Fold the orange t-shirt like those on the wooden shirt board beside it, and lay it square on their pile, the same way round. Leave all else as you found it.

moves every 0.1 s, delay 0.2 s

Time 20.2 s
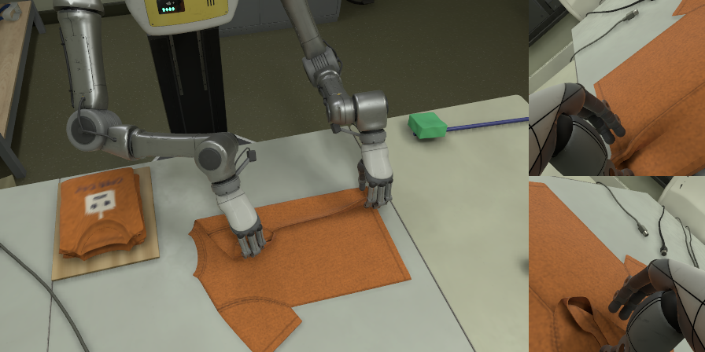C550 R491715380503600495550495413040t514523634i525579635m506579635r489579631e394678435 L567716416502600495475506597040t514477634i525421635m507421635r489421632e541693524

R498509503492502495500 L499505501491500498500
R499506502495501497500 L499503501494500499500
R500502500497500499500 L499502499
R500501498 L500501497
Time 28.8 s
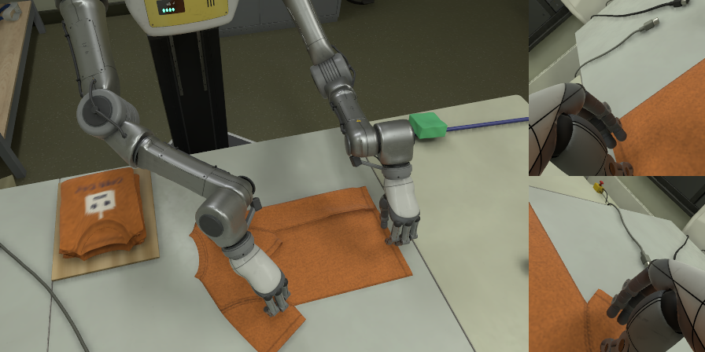C550 R504711344502600498572497431025t515529634i524571636m506571635r489572631e415651418 L575711384500600498473502596026t515470634i525428635m507428635r489428631e546678493

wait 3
L499499501
hold
R499498502 L499499501
hold
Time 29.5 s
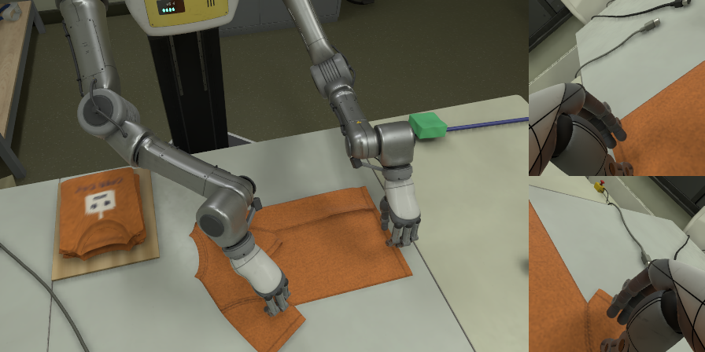C550 R504711344502600498572497431025t515529634i524571636m506571635r489572631e416651418 L575711383501600497473503596026t515470634i525428635m507428635r489428631e545678492

L499499501
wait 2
B503500500
B512500500
B524500500
L500501498501500500500 B533500500
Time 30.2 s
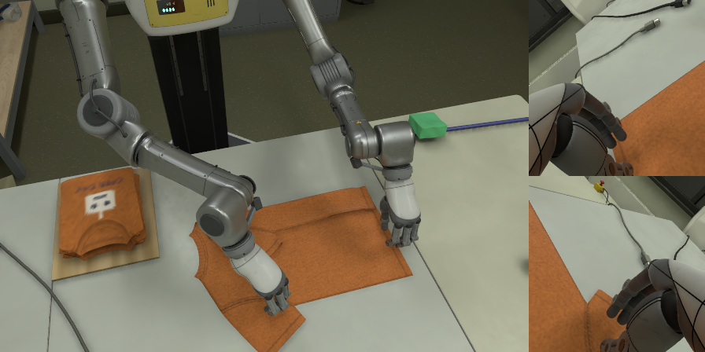C550 R504711344502600498572497431025t515529634i524571636m506571635r489572631e416651418 L575711383501600497473503596026t515470634i525428635m507428635r489428631e545678492

L500502498 B536500500
B531500501
B521500501
hold
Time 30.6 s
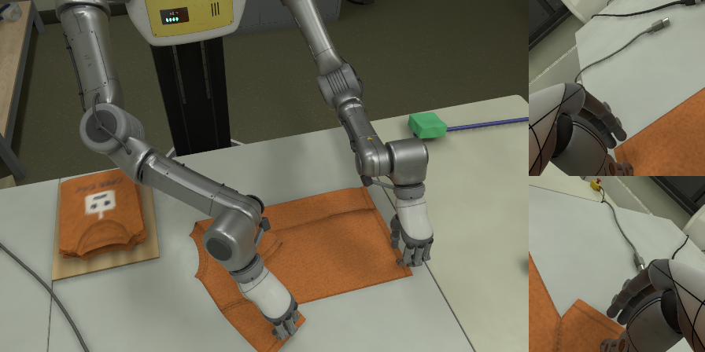C550 R509712331502600498572498431025t515529634i524571636m506571635r489572631e420651407 L580712370501600498473502596026t515470634i525428635m507428635r489428631e549678480

hold
hold
hold
hold
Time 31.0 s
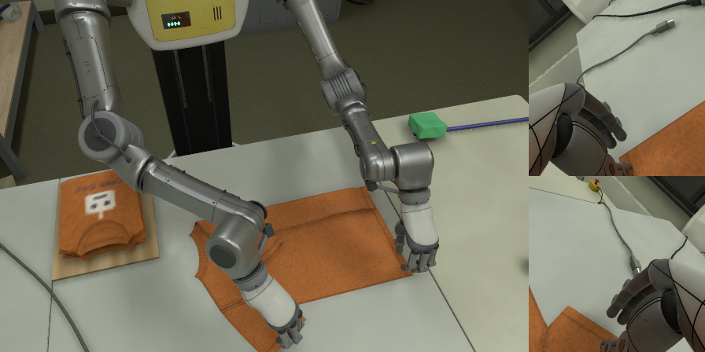C550 R510711329502600498572497431025t515529634i524571636m506571635r489572631e421651401 L581711368501600497473503596026t515470634i525428635m507428635r489428631e551678477

hold
hold
hold
hold
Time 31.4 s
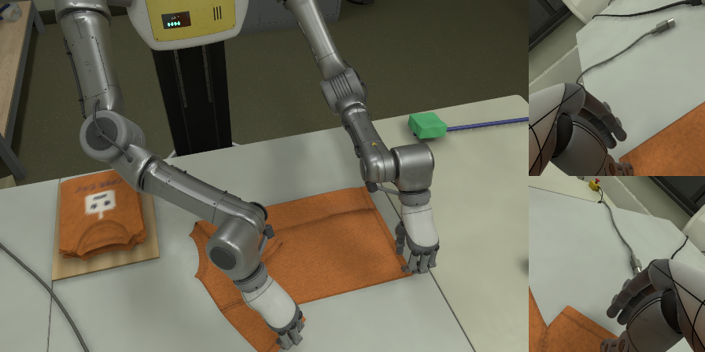C550 R510711328502600498572497431025t515529634i524571636m506572635r489572631e422651401 L581711367501600498473502596026t515470634i525428635m507428635r489428631e551678476

hold
R499500501 L499500500
R499501501 L499502500
R498504501 L499504501
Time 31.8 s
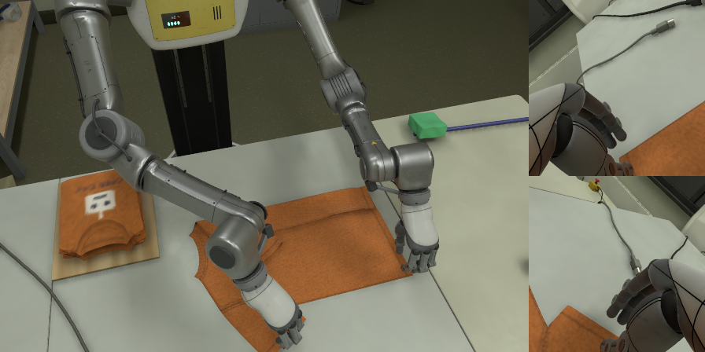C550 R510711328502600498572497431025t515529634i524571636m506572635r489572631e422651401 L581711367501600498473503596026t515470634i525428635m507428635r489428631e551678476

R498507502 L499507501
R498511502 L498510500
R499513501 L498512500
R498514501 L499513500
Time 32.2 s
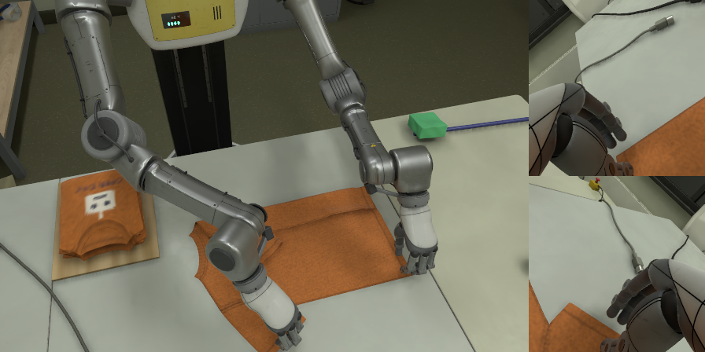C550 R510714328502600498572497431025t515529634i524571636m506571635r489572631e422652402 L581714367501600498473502596026t515470634i525428635m507428635r489428631e551678476

R498513502 L499513500
R498511502 L499511501
R499509501 L499509501
R499505501 L499506501
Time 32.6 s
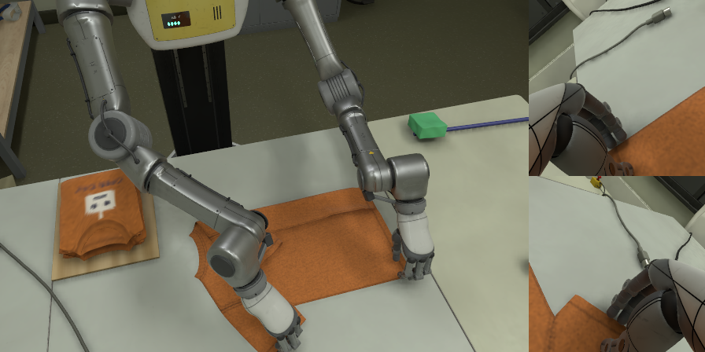C550 R510720328502600498572497431025t515529634i524571636m506572635r489572631e425653404 L581720367501600498473502596026t515470634i525428635m507428635r489428631e550679476

R499503502 L499504501
Ri501501500
Lt500501500
L499504500
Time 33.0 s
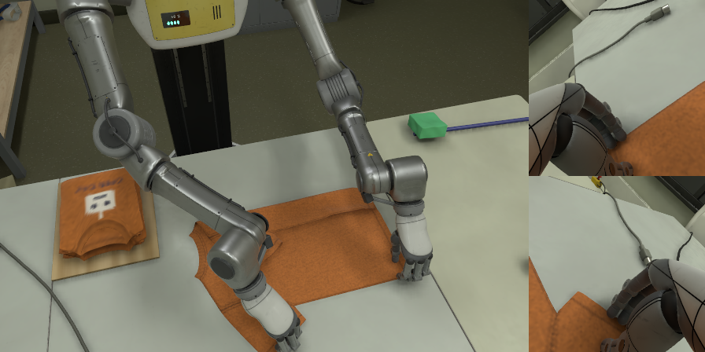C550 R510721328502600498573497431025t515530634i524571636m506571635r489572631e427653405 L581721367501600498473503596025t515470634i525428635m507428635r489428631e549679476

hold
Rt500502500i500498500m500499500r500498500 Lt500499500m500501500r500502500
R498503502t501505500i500494500m500495500r500495500 L499504502t501496500i500503500m500505500r500505500
R497503503 L498504504r500505500
R496503504t501505500i500494500m500495500r500495500 L498503505i500504500m500505500r500505500
R495503505t501504500i500494500m500495500r500495500 L498503505t500497500i500504500m500505500r500505500
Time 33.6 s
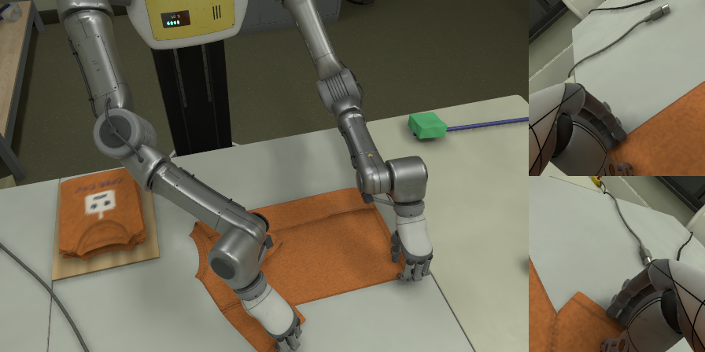C550 R510721328502600498573497431022t515531634i525569636m506570635r489570631e427653405 L581721367501600498473502596024t515470634i525429635m507430635r489430631e549679476

R495503505t501504500i500494500m500495500r500495500 L498503505m500505500r500505500
R495503504t500503500i500494499m500495500r500495500 L498503505t500498501i500504500m500505500r500505500
R495503504t500503500i500494499m500495500r500495500 L498503505t500499501i500504500m500505500r500505500
R496503505t500503501i500494500m500495500r500495500 L498503505t500499501i500504500m500505500r500506500
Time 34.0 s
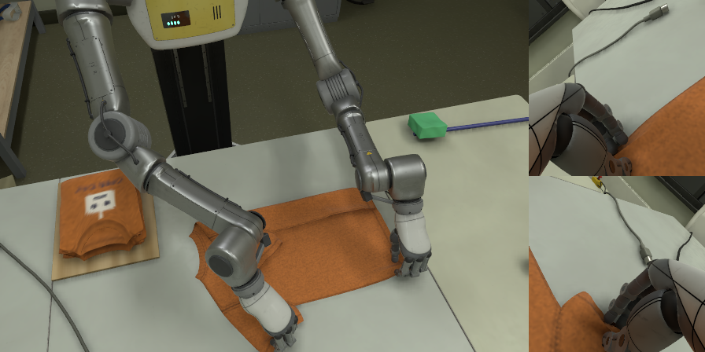C550 R508721329502600498573497431008t516538634i525561636m506563635r489563631e424655405 L581721369501600498473503596013t516464633i525434635m507437635r489437632e549680478

Rm500495500r500495500 L498503504t500498501i500504500m500505500r500506500
R497503502t501504500i499494499m500495500r500495500 Lt500498501i500504500m500505500r500506500
Rt501506500m500494500r500495500 Lt500498501i500504500m500505500
Rt501505499i499497499m500494499r500496500 Lt501496500i500505500m500506499
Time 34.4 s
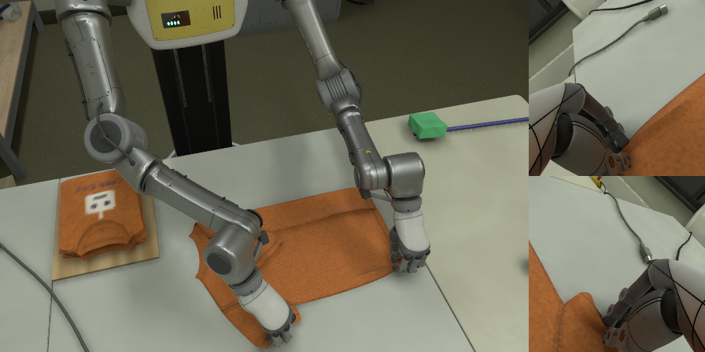C550 R508721330502600498572497431000t517541635i526556636m507558635r489558631e422656404 L580721370501600497473503596003t517460634i525438635m507442635r489443632e549681479

Rt502517494i497489496m499495497 Lt501495500i500505500m500502499
Rt504533485i494480491m499490494 Lt500498500i500506500r500501500
Rt506543477i492474487m499486492 Li500507498
Rt506542477 Lt502482494i498511496m499508497
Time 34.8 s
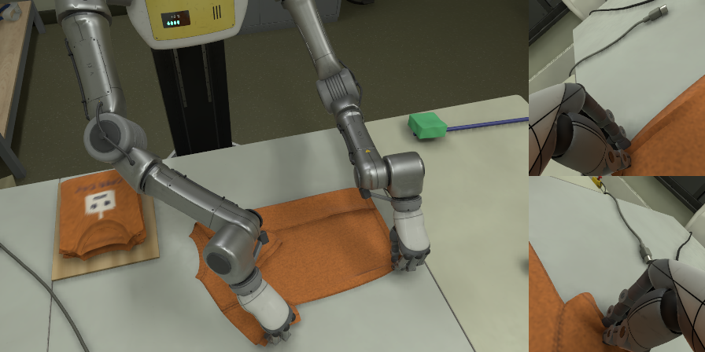C550 R508721330502600498573497431000t517541635i526555636m507555637r489552632e422656404 L580721370501600497473503596000t517459635i525442636m507445637r489448632e549681479

Rt506541477i492477488 Lt504467485i495516492m499513494
Rt505540478m503492496 Lt506455476i494522488m498516492
Rt505539478 Lt506456476i496523488
Rt505538478m501492495 Lt506456476
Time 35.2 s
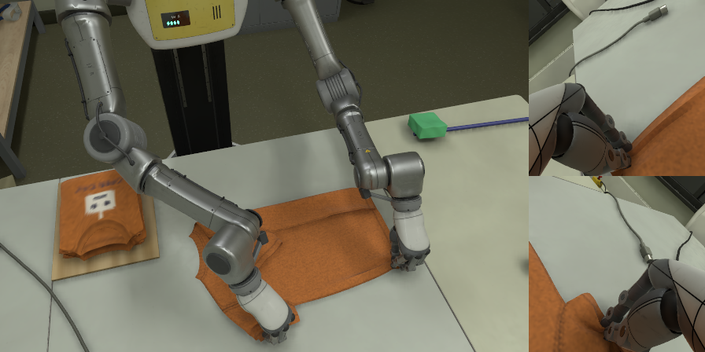C550 R507721330502600498572497431000t518545634i526553636m503550633r489548630e421656404 L580721370501600497473503596000t517458635i523446636m508445636r489449632e549681479

Rt505538478i492475487 Lt506456476
Rt505538478 Lt506456476
Rt505538479m498490495 Lt506456477
Rt505538479 Lt506456477
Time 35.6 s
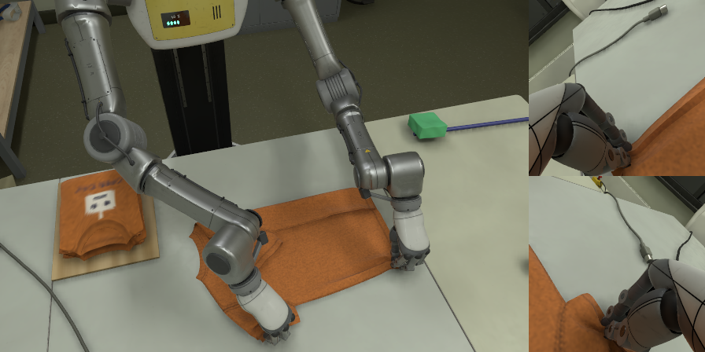C550 R507721330502600498572497431000t518546634i526555636m507552634r489551631e421656404 L580721370501600497473503596000t517458635i525446635m509445636r489449632e549681479

Rt505538478 Lt506456476
Rt505536479 Lt506456476
Rt505536479 Lt506456476
Rt505536479 Lt506456476
Rt505535479 Lt506456476
Rt505535479 Lt506456476
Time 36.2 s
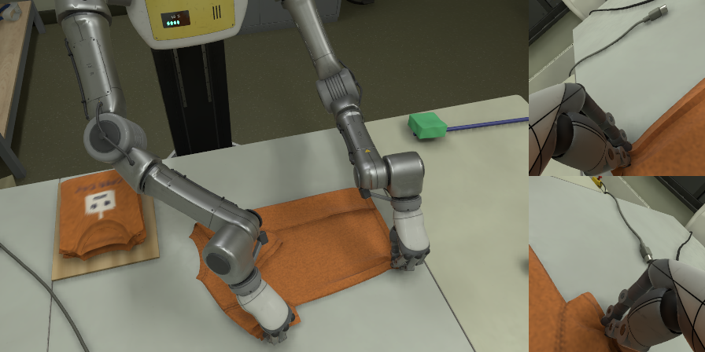C550 R507721330502600498572497431000t518549633i527556636m504548633r489549631e421656405 L580721370501600497473503596000t517457635i525446635m509445637r489449632e549681479

Rt505535479 Lt506456476
Rt505535479 Lt506456476
Rt505535479 Lt506456476
Rt505535479 Lt506456476
Rt505535479 Lt506456476
Rt505535479 Lt506456476
Rt505535479 Lt506456476
Rt505535479 Lt506456476
Rt505535479 Lt506456476
Rt505535479 Lt506456476
Rt504535480 Lt506456476
Rt504535480 Lt506456476
Rt504535480 Lt506456476
Rt504535480 Lt506456476
Rt504535480 Lt506456476
Rt504534480 Lt506456476
Rt504534480 Lt506456476
Rt504534480 Lt506456476
Rt504534480 Lt506456476
Rt504534480 Lt506456476
Rt504534480 Lt506456476
Rt504534480 Lt506456476
Rt504534480 Lt506456476
Rt504534479 Lt506456476
Rt504534479 Lt506456476
Rt504534479 Lt506456476
Rt504534480 Lt506456476
Rt504534480 Lt506456476
Rt504534480 Lt506456476
Rt504534480 Lt506456476
Rt504534480 Lt506456476
Rt504533480 Lt506456476
Rt504533480 Lt506456476
Rt504533480 Lt506456476
Rt504533480 Lt506456476
Rt504533480 Lt506456476
Rt504533480 Lt506456476
Rt504533480 Lt506456476
Rt504533480 Lt506456476
Rt504533480 Lt506456476
Rt504533480 Lt506456476
Rt504533480 Lt506456476
Rt504533480 Lt506456476
Rt504533480 Lt506456476
Rt504533480 Lt506456476
Rt504533480 Lt506456476
Rt504533480 Lt506456476
Rt504533480 Lt506456476
Rt504532481 Lt506456476
Rt504532481 Lt506456476
Rt504532481 Lt506456476
Rt504532481 Lt506456476
Rt504532481 Lt506456476
Rt504532481 Lt506456476
Rt504532481 Lt506456476
R499502501t504532481 L499503501t506456476
R499499501t504532481 L499502501t506456476
R499497501500501500500t504532481 L499500501t506456476
R499494501499502499500t504531481 L499498501499500500500t506456476
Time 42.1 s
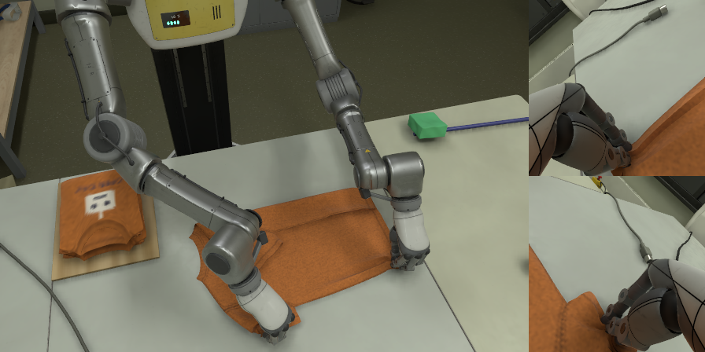C550 R507721330502600498572497431000t519552632i527557637m505544630r489550631e421656404 L580721370501600497473503596000t517457635i525446635m509445637r489449632e549681479

R498491502499502499500t504531481 L499496502498500500500t506456476
R498487503498503499500t504531481 L499494503498500499500t506456476
R498485505498504498500t504531481 L499492503497500499500t506456476
R497484506498504498500t504531481 L498491503497500499500t506456476
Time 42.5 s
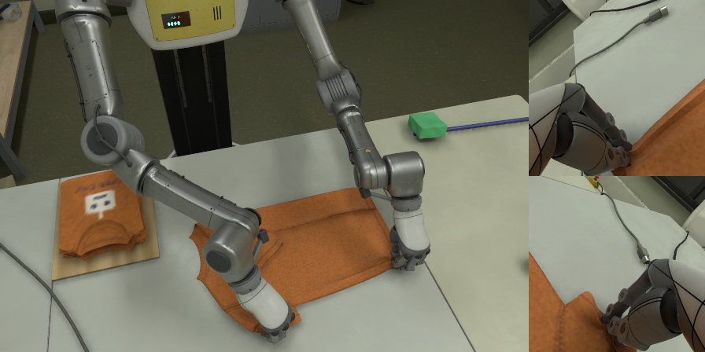C550 R507720330503600497571496430000t519553632i528558637m505544630r489550631e419657404 L580721370501600496473504596000t517457635i525446635m509445637r489449632e549682480

R496482508498505498500t504531481 L498490504497500499500t506456476
R497480510497506497500t504531481 L498488504496500499500t506456476
R496479514497506497500t504531481 L498488506496500499500t506456476
R495479516497507497500t504531481e486507502 L498488507496500499500t506456476
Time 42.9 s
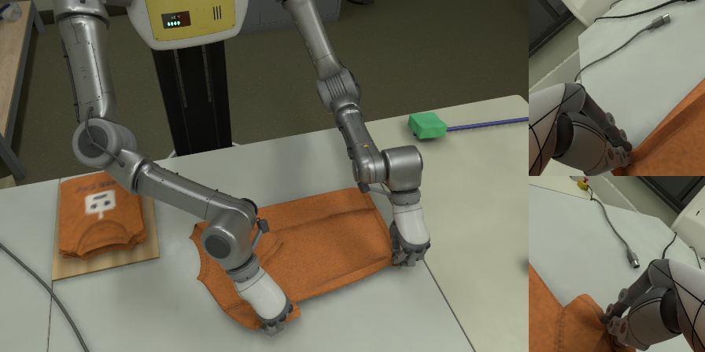C550 R507713332505600494567492426000t519553632i528558637m505544630r489550631e414659404 L580717371502600492473508596000t517457635i525446635m509445637r489449632e549683482

R494480519497507498500t504531481 L497488508496500499500t506456476
R494481521496507498500t504531481 L497489509495500499500t506456476
R493483524496507498500t503530482 L497490510495500499500t506456476
R493485526496507498500t503529482i490471486 L497491511496500499500t506456476
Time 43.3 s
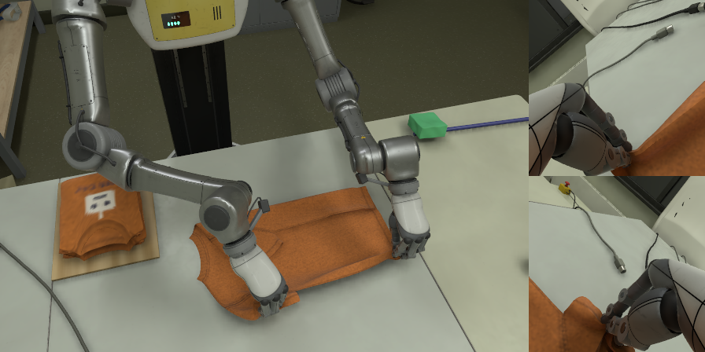C550 R505705338509599488558486420000t519554632i528558637m505543630r489550631e407663406 L579713373504599487473514595000t517457635i525447635m509445637r489449632e549686487

R493487527497507498500t503529482 L496493512496500499500t506456476
R493490528497507498500t503529482 L496494513496500499500t506456476
R493492530496507498500t503529482 L496495513495500499500t506456476
R493495531496508498500t503529482 L496496513495500499500t506456476
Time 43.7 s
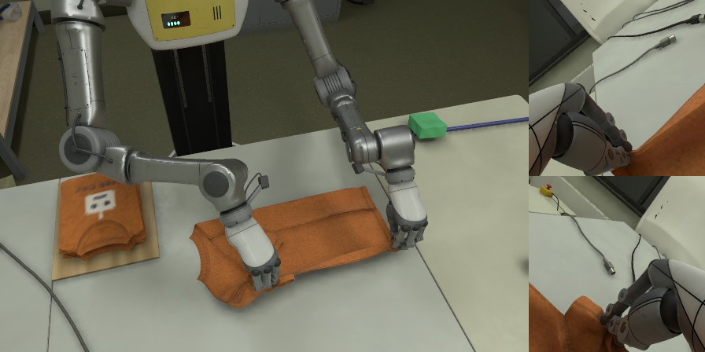C550 R503699346510598482551480416000t519554632i528558637m505543630r489550631e402669410 L578709376505598481474520594000t517457635i525447635m509445637r489449632e548689493

R492498531496508499500t503529482e497515515 L496497513496500499500t506456476
R492500531496507499500t503529482e497514515 L496499513496500499500t506456476
R492502530496507499500t503529482e498515516 L496500513495500499500t506456476
R493505530496507499500t503529482e500516518 L496501513495500499500t506456476
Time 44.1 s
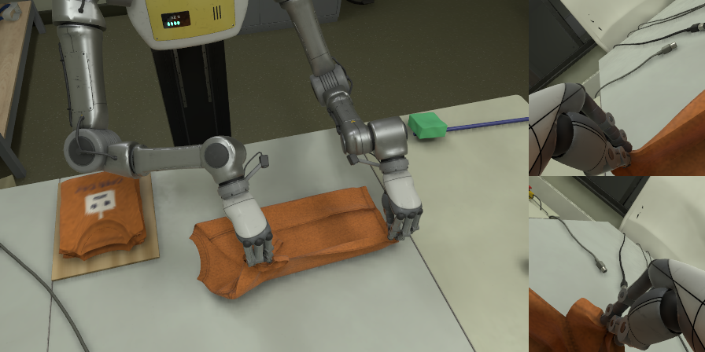C550 R499696359512596475539472412000t519554631i528558637m505543630r489550631e400676416 L577708382507596474474527593000t517457635i525447635m509445637r489449632e546692500

R493507529496507499500t503529482 L496502513496500498500t506456476
R493509528496507499500t503529482 L496503512496500498500t506456476
R493512526496507499500t503529482 L496504511495500499500t506456476
R494514525496508500500t503529482 L497506511495500499500t506456476
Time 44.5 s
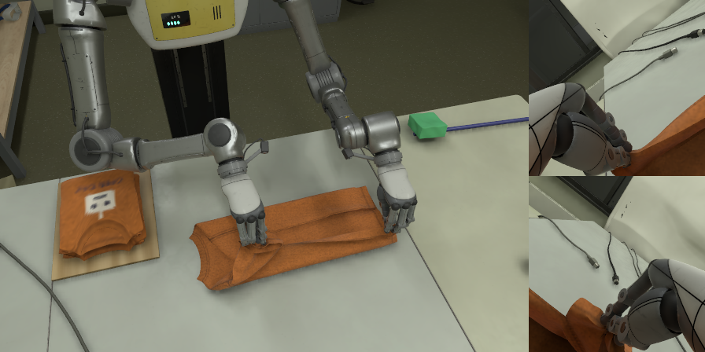C550 R496697371511594468529466411000t519554631i528558637m505543630r489550631e399683424 L575708387509594468475533591000t517457635i525447635m509445637r489449632e544695507

R495516523496508500500t503529482e503511517 L497507511496500499500t506456476
R496517520496507500500t503529482 L497508510496500499500t506456476
R496517517495507500500t503529482 L497508508496500499500t506456476
R496518514496507500500t503529482 L497509507495500498500t506456476
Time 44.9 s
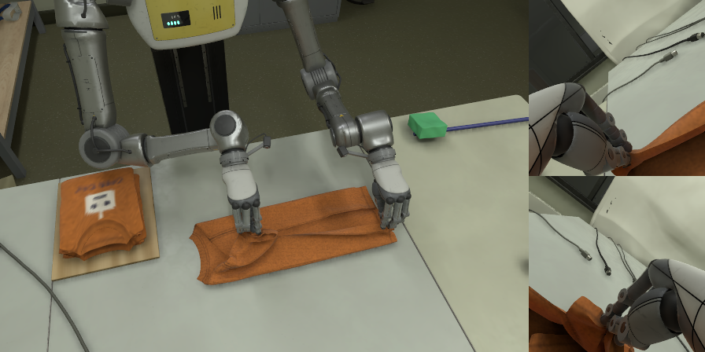C550 R493702381509592461519461410000t519555631i528558637m505543630r489550631e399689432 L574711391511592462475539588000t517457635i525447635m509445637r489449632e540698513

R497518512496506499500t503529482 L497509506496500499500t506456476
R497517509496506499500t503529482 L498508504496500499500t506456476
R498515506497505500500t503529482 L498507503497500499500t506456476
R499512504498504500500t503529482 L499506503497500499500t506456476
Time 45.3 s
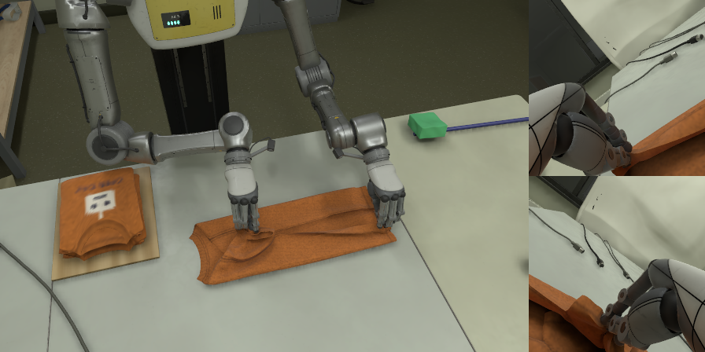C550 R492710386506589455510455411000t519555631i528558637m505543630r489550631e400693439 L574714394512589457476545586000t517457635i525447635m509445637r489449632e536699518

R499510503498503500500t503529482 L499505502t506456476
R499508502498503500500t503529482 L499504501498500499500t506456476
R499506501t503529482 L499502501t506456476
R499503500499501500500t503529482 L499501501499500500500t506456476
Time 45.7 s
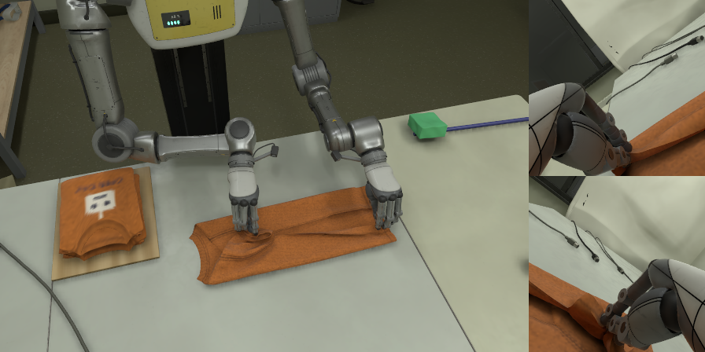C550 R492715388503587451505451413000t519555631i528558637m505543630r489550631e402695443 L573717394513587453476549584000t517457635i525447635m509445637r489449632e534700520

R499502500t503529482 Lt506456476
R499500500500501500500t503529482 Lt506456476
Rt503529482 Lt506456476
R499499501t503529482 Lt506456476
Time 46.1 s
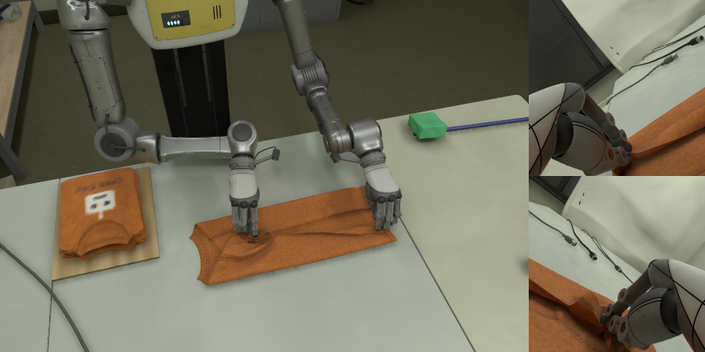C550 R491717388502587450503450414000t519555631i528558637m505543630r489550631e403695444 L573718394513587452477550584000t517457635i525447635m509445637r489449632e533701521

Rt503529482 Lt506456476
Rt503529482 Lt506456476
Rt503529482 Lt506456476
R499499500t503529482 Lt506456476
Rt503529482 Lt506456476
R499500500t503529482 Lt506456476
R499500500t503529482 Lt506456476
Rt503529482 Lt506456476
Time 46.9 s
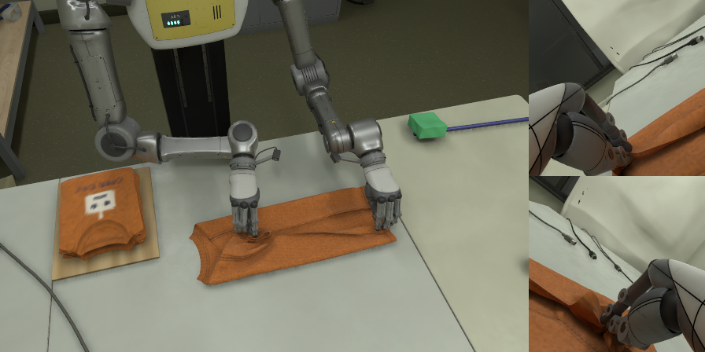C550 R491717388501587450502450413000t519555631i528558637m505543630r489550631e403695444 L573718394513587452477550584000t517457635i525447635m509445637r489449632e533701521

Rt503529482 Lt506456476
Rt503529482 Lt506456476
R499498500t503529482 Lt506456476
R499497499501499500500t503529482e499498494 L499498500501500500500t506456476
R500495497502499500500t503529482 L500497498502500500500t506456476
R500494496503499500500t503529482 L500497497503500500500t506456476
R500493495504498500500t503529482 L500497497504500501500t506456476
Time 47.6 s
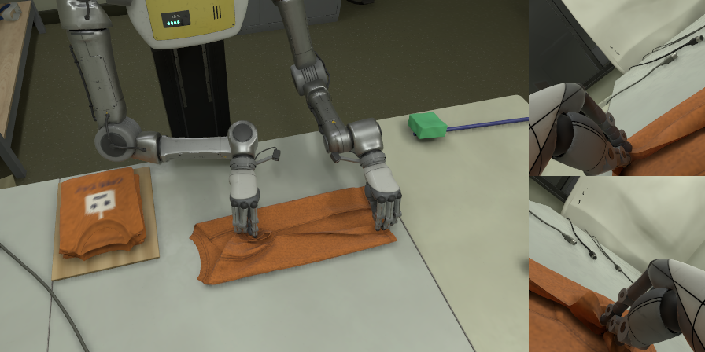C550 R492717388501587451503451413000t519555631i528558637m505543630r489550631e403695443 L573718394513587452477549584000t517457635i525447635m509445637r489449632e533701521

R499494495505498500500t503529482 L500496497504500501500t506456476
R499496494505498500500t503529482 L500496497504500501500t506457476
R500498494504498500500t503529482 L500498497504500501500t506457476
R500499494504498500500t503529482 L500499497505500501500t506457476
